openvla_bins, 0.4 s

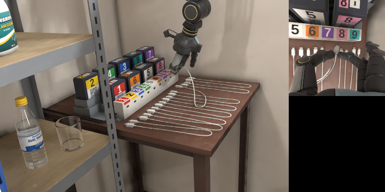R 143 -114 1307, -18 74 65, 51 -49 71, 7, tips 0 -19 161, 30 95 177, 0 12 160, -30 94 176. Base. Camera 484, -9 -92 -37

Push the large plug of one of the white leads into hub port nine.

145 129 133 158 100 170 0 128 128 128 128 128 128 128 128 128 128 128 128 128 128 128
